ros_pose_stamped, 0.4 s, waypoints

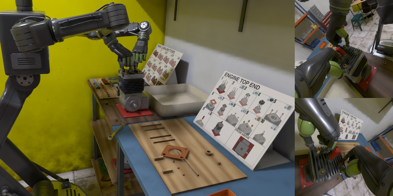R 459 -30 241, 8 -1 -100, 70 -71 7, 8, tips 15 30 124, 15 64 125, 6 44 74, -10 40 66, -21 39 59. L 531 40 241, -8 -3 -100, 49 87 -7, 8, tips 15 -30 125, 16 -63 126, 6 -43 74, -10 -40 66, -21 -39 59. Base. Camera 112 -1225 559, 34 87 -35, 94 -35 4
right_pose: {position: {x: 0.4594, y: -0.0303, z: 0.2408}, orientation: {x: 0.924, y: 0.380, z: 0.037, w: 0.022}}
right_gripper: {position: 0.0082}
right_thumb: {thumb_x: 0.0148, thumb_y: 0.0304, thumb_z: 0.1239}
right_index: {index_x: 0.0151, index_y: 0.0635, index_z: 0.1253}
right_middle: {middle_x: 0.0060, middle_y: 0.0437, middle_z: 0.0742}
right_ring: {ring_x: -0.0100, ring_y: 0.0403, ring_z: 0.0659}
right_little: {little_x: -0.0210, little_y: 0.0393, little_z: 0.0591}
left_pose: {position: {x: 0.5309, y: 0.0400, z: 0.2413}, orientation: {x: -0.255, y: -0.966, z: 0.025, w: 0.034}}
left_gripper: {position: 0.0082}
left_thumb: {thumb_x: 0.0147, thumb_y: -0.0301, thumb_z: 0.1246}
left_index: {index_x: 0.0157, index_y: -0.0632, index_z: 0.1256}
left_middle: {middle_x: 0.0058, middle_y: -0.0435, middle_z: 0.0741}
left_ring: {ring_x: -0.0101, ring_y: -0.0401, ring_z: 0.0660}
left_little: {little_x: -0.0212, little_y: -0.0394, little_z: 0.0595}
base: {forward: 0.0000, left: 0.0000, turn_left: 0.000}

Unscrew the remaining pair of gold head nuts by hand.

right_pose: {position: {x: 0.4608, y: -0.0319, z: 0.2401}, orientation: {x: 0.924, y: 0.381, z: 0.036, w: 0.022}}
right_gripper: {position: 0.0084}
right_thumb: {thumb_x: 0.0155, thumb_y: 0.0310, thumb_z: 0.1239}
right_index: {index_x: 0.0148, index_y: 0.0633, index_z: 0.1252}
right_middle: {middle_x: 0.0057, middle_y: 0.0431, middle_z: 0.0735}
right_ring: {ring_x: -0.0100, ring_y: 0.0403, ring_z: 0.0654}
right_little: {little_x: -0.0207, little_y: 0.0393, little_z: 0.0593}
left_pose: {position: {x: 0.5332, y: 0.0406, z: 0.2399}, orientation: {x: -0.254, y: -0.966, z: 0.024, w: 0.034}}
left_gripper: {position: 0.0075}
left_thumb: {thumb_x: 0.0149, thumb_y: -0.0308, thumb_z: 0.1241}
left_index: {index_x: 0.0156, index_y: -0.0630, index_z: 0.1256}
left_middle: {middle_x: 0.0057, middle_y: -0.0435, middle_z: 0.0740}
left_little: {little_x: -0.0217, little_y: -0.0395, little_z: 0.0591}
base: {forward: 0.0001, left: 0.0000, turn_left: 0.000}
